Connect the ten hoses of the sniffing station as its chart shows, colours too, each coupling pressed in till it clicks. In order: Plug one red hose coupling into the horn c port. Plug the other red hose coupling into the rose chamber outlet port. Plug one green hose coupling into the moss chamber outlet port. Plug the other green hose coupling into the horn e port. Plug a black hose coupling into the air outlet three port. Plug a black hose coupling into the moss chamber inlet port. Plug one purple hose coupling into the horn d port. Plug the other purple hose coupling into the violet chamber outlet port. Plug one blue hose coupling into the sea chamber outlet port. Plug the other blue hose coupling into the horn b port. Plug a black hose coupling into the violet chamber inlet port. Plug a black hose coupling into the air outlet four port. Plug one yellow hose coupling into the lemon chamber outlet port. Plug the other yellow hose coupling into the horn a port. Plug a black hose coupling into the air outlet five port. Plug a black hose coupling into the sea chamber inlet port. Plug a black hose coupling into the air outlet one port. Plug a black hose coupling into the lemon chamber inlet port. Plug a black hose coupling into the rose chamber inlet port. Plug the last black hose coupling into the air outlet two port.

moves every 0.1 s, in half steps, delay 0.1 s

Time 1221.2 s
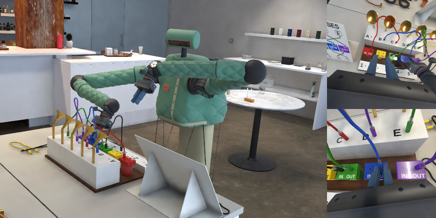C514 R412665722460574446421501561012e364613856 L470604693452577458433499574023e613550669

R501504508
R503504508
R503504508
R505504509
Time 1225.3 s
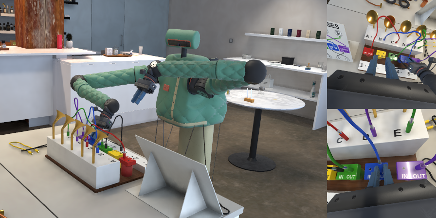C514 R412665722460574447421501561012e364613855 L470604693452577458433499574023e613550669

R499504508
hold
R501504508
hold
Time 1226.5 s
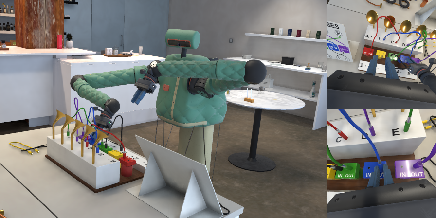C514 R413665723459574447421500561013e364613856 L470604693452577458433499574023e613550669

R507504505
R508504503
hold
R508504503
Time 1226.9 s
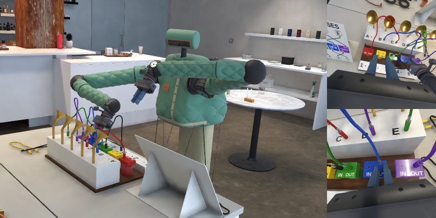C514 R413665723459574447421500561013e364613856 L470604693452577458433499574023e613550669

R508504503
R508504503
R508504501
hold
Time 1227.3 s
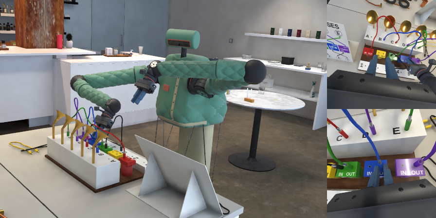C514 R414665723459574447421500561013e364613855 L470604693452577458433499574023e613550669

R506504501
R506502501
R504504499
R504504499
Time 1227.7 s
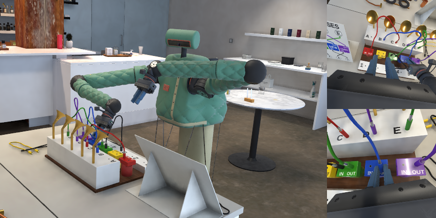C514 R414665723459574447421500561013e365613855 L470604693452577458433499574023e613550669

hold
R502502498
R502504498
R501504496
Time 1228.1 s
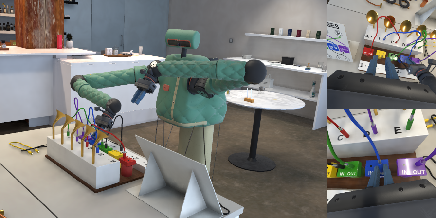C514 R415665723459574447421500561013e365613854 L470604693452577458433499574023e613550669

hold
R500504498
R500504498
R499502496
hold
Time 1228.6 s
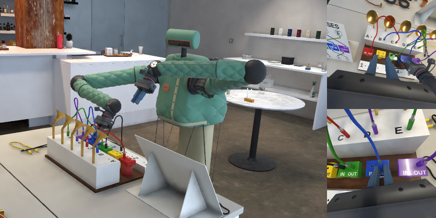C514 R415665722459575447421500561013e365613854 L470604693452577458433499574023e613550669

R498504498
R496504499
hold
R496504497
R494504497
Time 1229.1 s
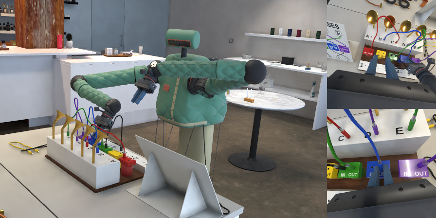C514 R415665721460575447421500561013e365613853 L471604693452577458433499574023e613550669

R494504499
R492504501
R492504499
hold
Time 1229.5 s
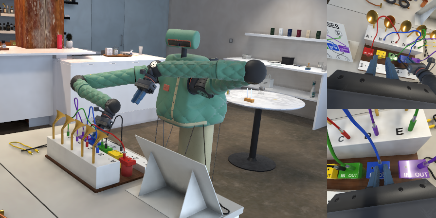C514 R414665721460575447421501561013e365613854 L471604693452577458433499574023e613550669

R494502503
R494504503
R494504501
R494504501
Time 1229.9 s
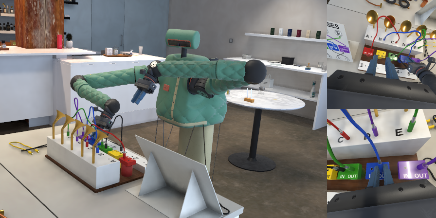C514 R413665721460575447421501561013e365613854 L470604693452577458433499574023e613550669

R494502503
hold
R495504503
R495504505
R493504505
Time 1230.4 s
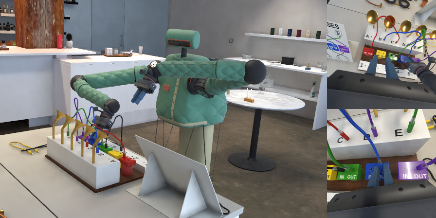C514 R413665721460575447421501561013e365613854 L470604693452577458433499574023e613550669

R495504505
R495504507
hold
R495504507
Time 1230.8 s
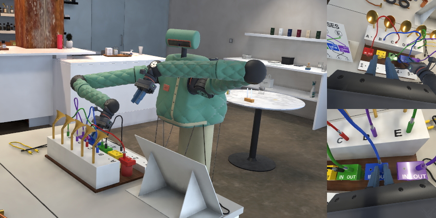C514 R412665721460574447421501561013e364613855 L470604693452577458433499574023e613550669

hold
R499504508
R499504508
hold
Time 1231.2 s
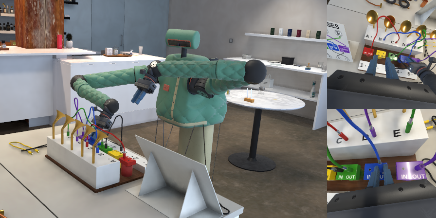C514 R412665722460574446421501561013e364613856 L470604693452577458433499574023e613550669

hold
R501504508
hold
R501504508
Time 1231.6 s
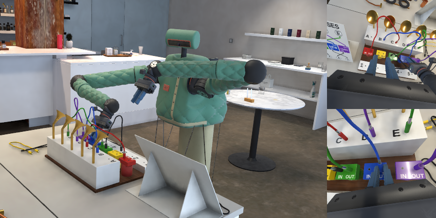C514 R412665722459574446421501561013e364613856 L470604693452577458433499574023e613550669

R503504508
R503504508
hold
R505504507
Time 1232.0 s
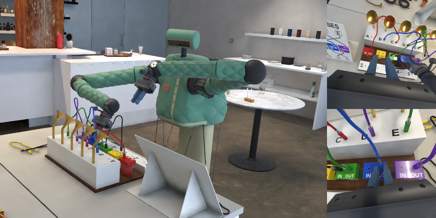C514 R412665723459574446421501561013e364613857 L470604693452577458433499574023e613550669

hold
R505504507
R505504507
R505504507
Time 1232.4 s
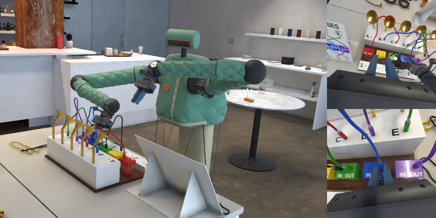C514 R412665723459574447421500561013e364613856 L470604693452577458433499574023e613550669

hold
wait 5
R504494501
R506492499
R506488497502498500500
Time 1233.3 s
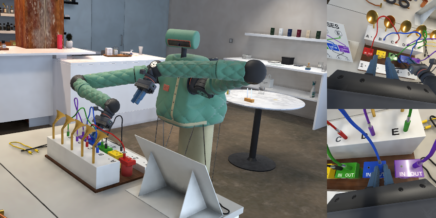C514 R413665724459574447421500561013e364613856 L470604693452577458433499574023e613550669

R506486499
R504488501
hold
hold
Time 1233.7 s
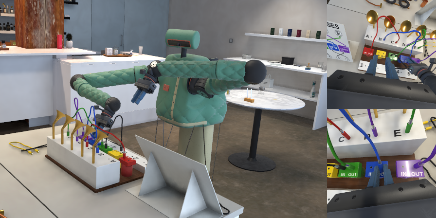C514 R414663723460575447420500561013e364612855 L470604693452577458433499574023e613550669

hold
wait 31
R504496503503502496500
R507496505507504493500
R515494508514506486500
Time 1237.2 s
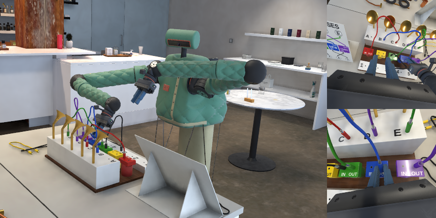C514 R414663723460576449421500561013e364611855 L470604693452577458433499574023e613550669

R521494511519508480500
R522496513521510479500
R522502513521510479500
R522506513523510479500
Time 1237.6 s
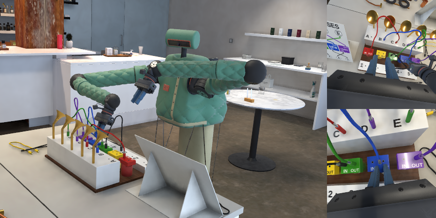C514 R418663725468586461425502566013e365610851 L470604693452577458433499574023e613550669

R520512513525510477500
R520516515525512479500
R520514513523510481500
R517510510516508486500
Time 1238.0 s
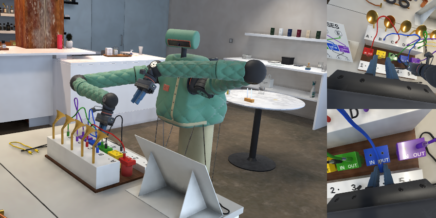C514 R422666727479596479430501572013e366611846 L470604693452577458433499574023e613550669

R509504507512506489500
hold
R501498504
hold
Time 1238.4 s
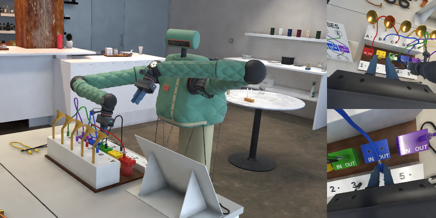C514 R424667728485598486433500574013e367612843 L470604693452577458433499574023e613550669

R500498502
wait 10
R500500502
R500504502
R500508502
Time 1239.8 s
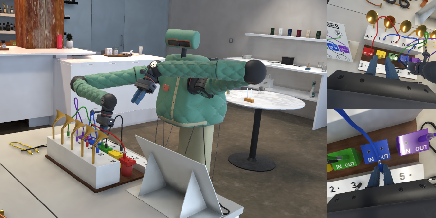C514 R424668728485598486433500574013e367612843 L470604693452577458433499574023e613550669

R498510502
R498510500
R498508500
R498514500
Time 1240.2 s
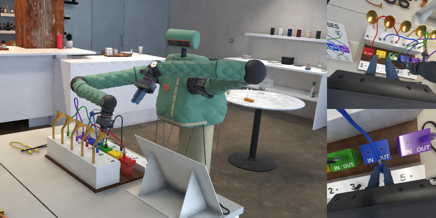C514 R424669727484598486433500574013e368613843 L471604693452577458433499574023e613550669

R498518500
R496520499
hold
R498514500
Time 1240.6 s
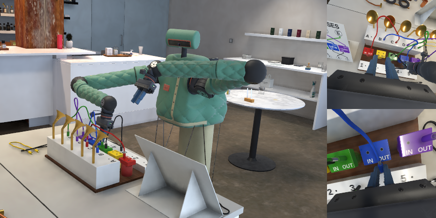C514 R424671727484598486433500574013e368614843 L470604693452577458433499574023e613550669

hold
hold
hold
R498514502
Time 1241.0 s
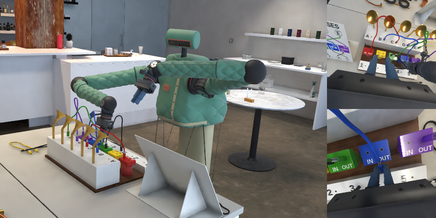C514 R424671727484598486433500574013e368614843 L470604693452577458433499574023e612550669

R496518499
R496520499
R496522499
hold
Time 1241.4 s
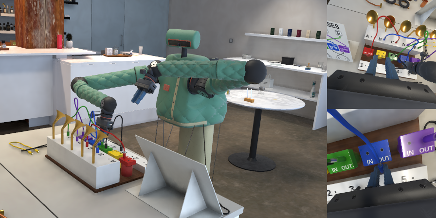C514 R423672727484598485433500574013e368614843 L471604693452577458433499574023e613550669

R498518502
hold
hold
hold
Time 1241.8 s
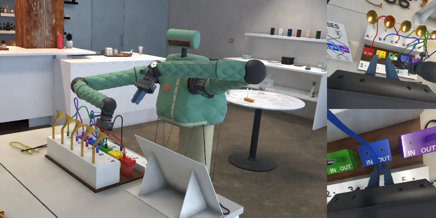C514 R424673727484598486433500574013e368615843 L470604693452577458433499574023e612550669

R498502502
R499494504
R501482504
R503468506
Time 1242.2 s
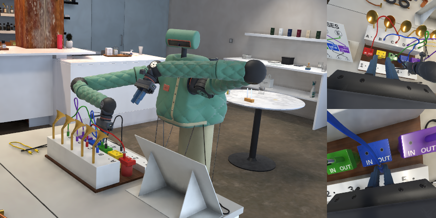C514 R423673727485598486433500574013e368615843 L470604693453577458433499574023e612550669

R507460509
R507460509
R499464504495500505500
R492468497488498511500
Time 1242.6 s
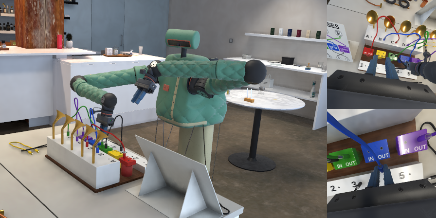C514 R424666728485598486433500574013e367612843 L470604693452577458433499574023e613550669

R483478492481496518500
R475484488475494523500
R473488488472496526500
R473490488472496526500
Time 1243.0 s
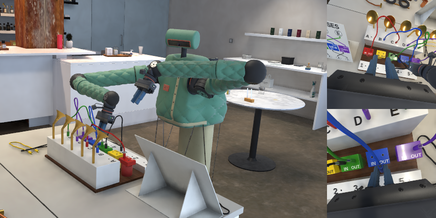C514 R420662726472592472430501572013e366609846 L470604693452577458433499574023e613550669

R477494489474496525500
R477500489474496525500
R477504489474496527500
R477506489474496527500
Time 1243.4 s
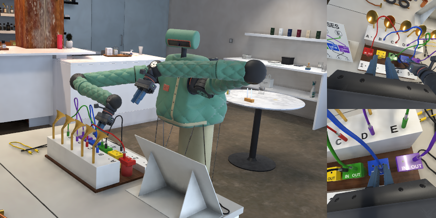C514 R416661723458579455428501570013e365609849 L470604693452577458433499574023e613550669

R481504491477496523500
R486504496481496518500
R494500499490498511500
hold
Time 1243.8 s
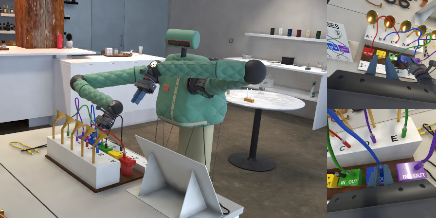C514 R412663721449564443426500568013e365612852 L470604693452577458433499574023e613550669

hold
hold
hold
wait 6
R500498502495500503500
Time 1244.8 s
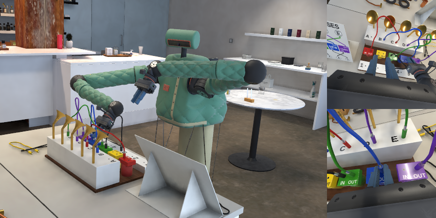C514 R412663721448564443426500568013e365612852 L470604693452577458433499574023e613550669

R501496504489500509500
R501500504
R502504502495500503500
R500508502
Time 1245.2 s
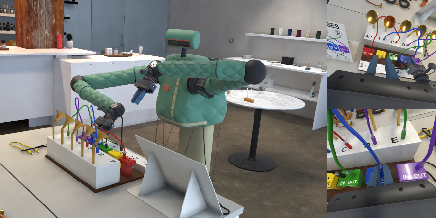C514 R412663721446559440426500568013e365614852 L470604693452577458433499574023e613550669

R502508502
R499508504
R501510504
R501512504
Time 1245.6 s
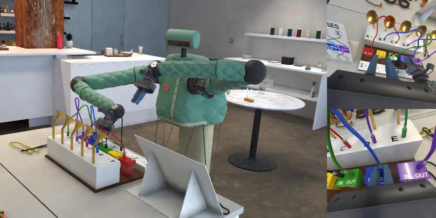C514 R412665721445558440426500568013e365615852 L470604693452577458433499574023e613550669

R501514504
R501516504
R499518504
R499510504
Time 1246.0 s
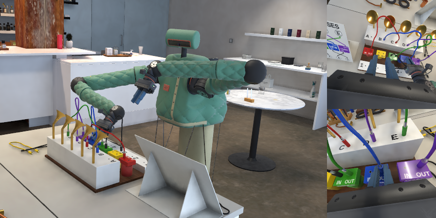C514 R412667721445557440426500568013e366616852 L470604693452577458433499574023e613550669

R499504504
R499498504
R501496504
hold
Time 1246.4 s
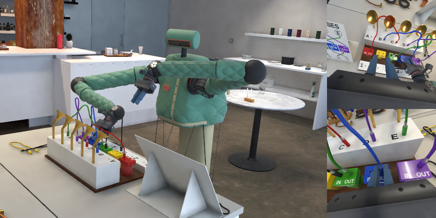C514 R412667721445558440426500568013e366616852 L470604693453577458433499574023e613550669

R501498504
hold
hold
hold
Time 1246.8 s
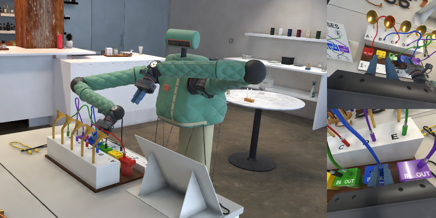C514 R412667721445558440426500568013e366616852 L470604693452577458433499574023e613550669

hold
R501498504500500500514
R501496504500500500510
R501494504
R503484506
R505476509
R506464513
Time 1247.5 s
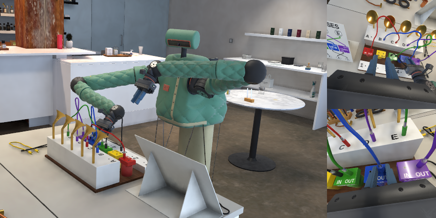C514 R412665721445558440426500567023e365615852 L470604693452577458433499574023e613550669

R508454515
R512446518
R515442522
R520442531
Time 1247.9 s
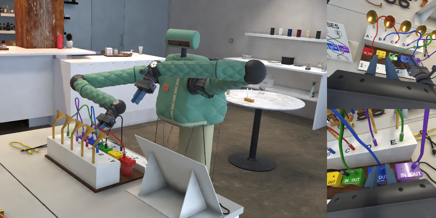C514 R414657724445558440426500567023e365611853 L470604693452577458433499574023e613550669

R525446540
R522454547502500498500
R515464555507500495509
R496480558512500489500
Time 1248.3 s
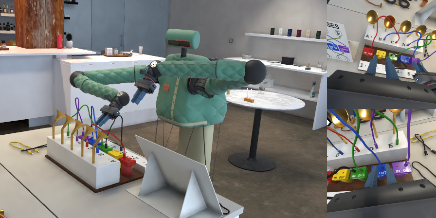C514 R418647731446559440426500567023e363605856 L470604693452577458433499574023e613550669

R480494560516500486500
R459508561521500481500
R445518559525500477500
R435524560528500476500
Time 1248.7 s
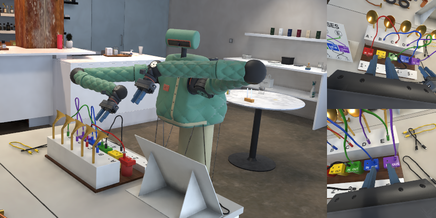C514 R415645742452570447426500567032e361602868 L470604693452577458433499574023e613550669

R435524560528500476500
R429524557530500474500
R426522550530500474500
R422520538530500474500
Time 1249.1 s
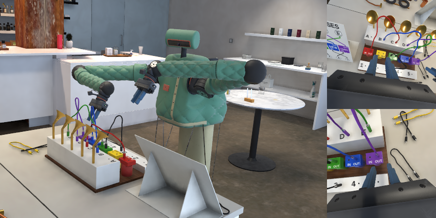C514 R401651754466586463426499567032e360599885 L470604693452577458433499574023e613550669

R422518525528500476500
R424516512528500476500
R421514505528500476500
R421512503528500476500
